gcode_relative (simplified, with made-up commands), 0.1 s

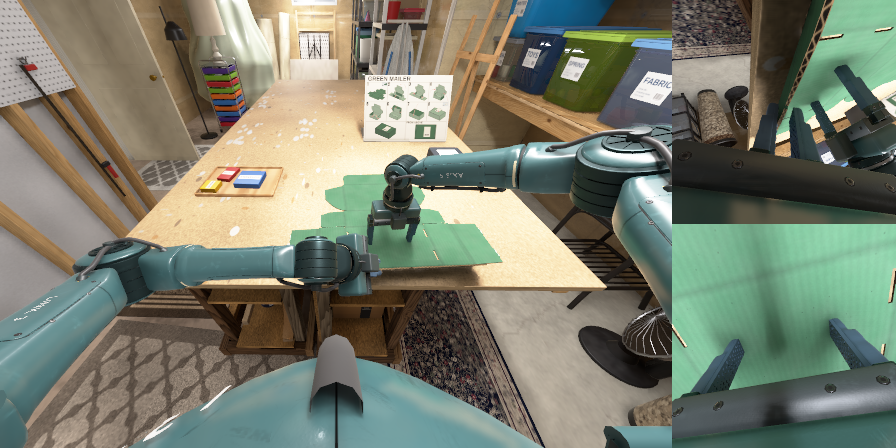R 542 -149 16, 1 -3 -100, 6 -100 3, 99. L 415 -87 57, 45 -56 -69, 85 5 52, 15. Base. Head 0 43. Camera 110 0 471, 73 0 -68, 0 -100 0

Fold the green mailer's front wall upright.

T1 G91 G1 X0.0 Y0.0 Z0.0 A0.0 B0.0 C0.0 S100.0
T2 G91 G1 X5.6 Y0.5 Z-0.2 A-0.4 B6.4 C-0.3 S12.0
